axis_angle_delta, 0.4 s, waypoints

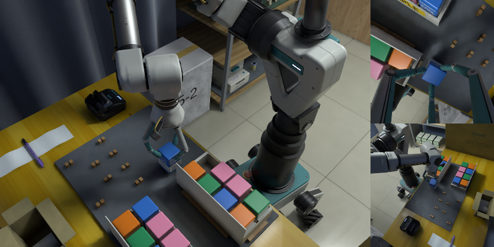R 461 -53 91, -1 0 -100, 16 -99 0, 47, tips 0 -25 198, 29 15 199, -29 15 199. Base. Camera 708 423 822, -35 -56 -75, -84 54 -1

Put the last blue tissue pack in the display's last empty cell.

position: -1.0 0.8 6.4; rotation: 0.01 0.00 1.00 26.8; gripper: 3.2; thumb: 0.0 0.2 0.0; index: -0.9 -0.3 -0.2; middle: 0.8 -0.3 -0.2
base: 0.0 0.0 0.0
